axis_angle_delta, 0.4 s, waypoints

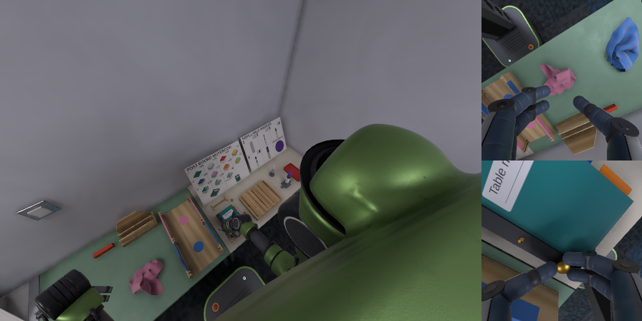R 351 -178 805, -1 -1 -100, -78 -63 1, 8, tips 0 -14 129, 12 10 130, -12 13 131. L 402 342 1085, 0 0 -100, 57 82 0, 32, tips 0 25 145, 12 -24 147, -12 -24 147. Base. Head -39 50. Camera 92 -48 1814, 50 -40 -77, -62 -78 0

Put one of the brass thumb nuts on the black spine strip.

right position: 0.0 0.1 0.1; rotation: 0.06 -0.15 0.99 5.9; gripper: 1.3; thumb: 0.0 -0.3 0.0; index: 0.0 0.2 0.0; middle: 0.0 0.2 0.0
left position: 0.0 0.0 0.0; gripper: 3.2; thumb: 0.0 0.0 0.0; index: 0.0 0.0 0.0; middle: 0.0 0.0 0.0
base: 0.0 0.0 0.0
